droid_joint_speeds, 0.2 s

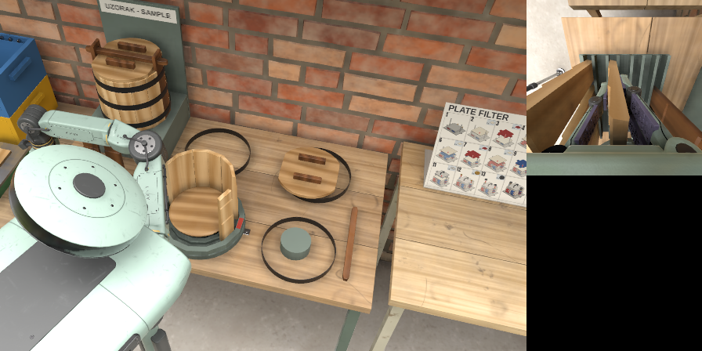R joints -34 108 -93 79 -71 90 3, 376 568 142, -1 1 -100, 94 35 0, 14. Torso joints 618. Base. Camera -174 -586 1423, 56 36 -75, 57 -82 3

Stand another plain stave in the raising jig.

[-0.02, 0.09, 0.08, -0.08, 0.07, 0.12, -0.04, 1.00, 0.000, 0.000, 0.000, 0.00]
